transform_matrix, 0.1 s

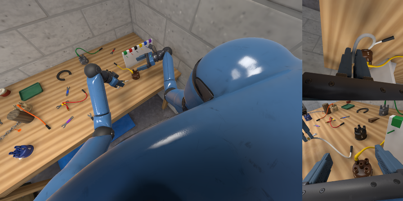R 606 -315 157, 46 82 -34, 87 -49 0, 94. L 532 -121 145, 3 -45 -89, 99 14 -3, 11. Base. Camera 80 -38 721, 35 -27 -90, -60 -80 0
right matrix: 0.168 0.874 0.456 0.606 0.298 -0.486 0.822 -0.315 0.940 -0.002 -0.342 0.157; gripper: 0.094
left matrix: -0.135 0.990 0.034 0.532 0.881 0.136 -0.453 -0.121 -0.453 -0.031 -0.891 0.145; gripper: 0.011
base: 0.000 0.000 0.000

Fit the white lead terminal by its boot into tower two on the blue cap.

right matrix: 0.168 0.874 0.456 0.606 0.298 -0.486 0.822 -0.314 0.940 -0.002 -0.342 0.157
left matrix: -0.174 0.983 0.052 0.534 0.792 0.171 -0.586 -0.093 -0.585 -0.061 -0.808 0.179; gripper: 0.000
